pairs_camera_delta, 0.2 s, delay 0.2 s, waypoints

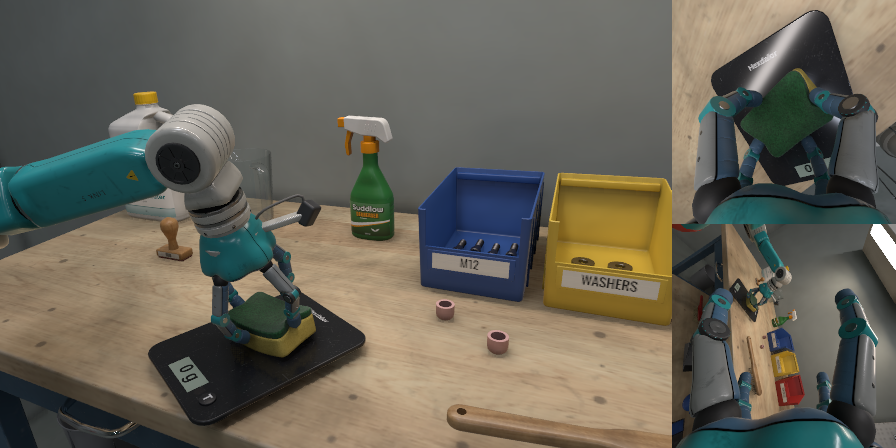R 103 57 3, -39 -24 89, 81 -55 21, 126, tips 0 -73 123, 72 0 123, 0 72 123, -72 0 123. L -85 103 574, 25 82 51, 81 11 -58, 74, tips 0 44 123, 39 0 123, 0 -43 124, -40 0 123. Camera 1253, -6 -93 -36

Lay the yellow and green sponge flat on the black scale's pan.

R: position x=+0 y=+0 z=+0 | L: position x=+1 y=+7 z=+3 rotation rx=+0.1 ry=+0.0 rz=+0.1 grip=-15 thumb thumb_x=+0 thumb_y=-3 thumb_z=+0 index index_x=+0 index_y=+0 index_z=+0 middle middle_x=+0 middle_y=+4 middle_z=-1 ring ring_x=+0 ring_y=+0 ring_z=+0
